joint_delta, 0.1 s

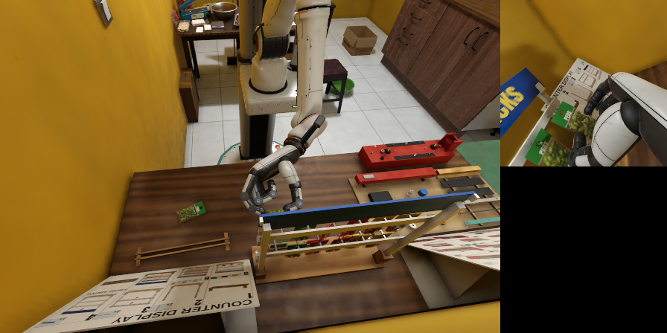R joints -5 28 127 74 -69 76, 713 -107 237, 94 -4 -33, -5 -100 0, 25, tips 24 34 155, 24 96 157, 9 64 89, -14 61 80, -31 60 72. Torso joints 573. Base. Camera 940 -200 743, -60 9 -79, 13 99 1

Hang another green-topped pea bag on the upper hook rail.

R493495481538527442485t500506498i501493498m500500500r500500500l501500500 B500500500
